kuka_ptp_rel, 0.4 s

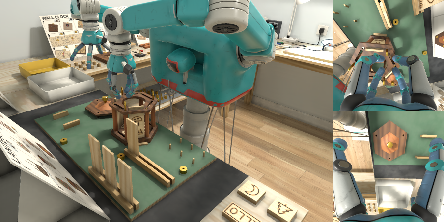R joints 84 70 -55 124 107 -100 118, 364 -241 207, -1 0 -100, 72 -69 -1, 126, tips 0 -94 108, 94 0 109, 0 92 111, -94 0 109. L joints 116 39 -93 94 -63 76 95, 436 49 195, 1 -3 -100, 93 37 0, 30, tips 0 22 123, 21 0 123, 0 -22 123, -22 0 123. Torso joints 380. Base. Camera 836 662 524, -61 -63 -48, -73 68 2

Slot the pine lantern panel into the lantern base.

R: PTP_REL {A1 -0.04, A2 0.08, A3 0.02, A4 0.03, A5 0.01, A6 0.03, A7 -0.05}
L: PTP_REL {A1 -5.73, A2 6.87, A3 4.27, A4 0.59, A5 -4.18, A6 5.55, A7 -45.75}
L: GRIP(30.6)
